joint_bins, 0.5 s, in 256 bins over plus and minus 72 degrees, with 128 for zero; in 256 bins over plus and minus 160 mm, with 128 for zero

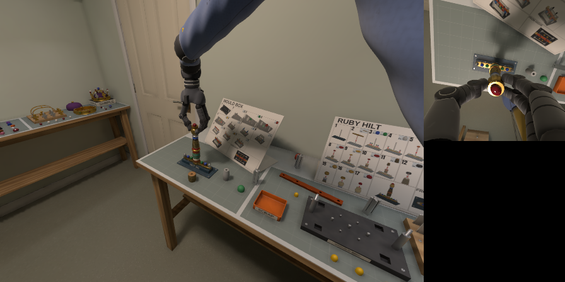R joints 143 -7 -146 83 -29 58 -58, 828 104 1066, 0 0 -100, -44 -90 1, 25, tips 0 -24 176, 15 24 178, -15 25 178. Torso joints 521. Base. Head 2 28. Camera 148 2 1365, 88 3 -47, 3 -100 0

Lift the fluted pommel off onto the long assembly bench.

128 128 128 129 129 128 37 18 128 128 128 128 128 128 128 128 128 127 128 128 128 128 128
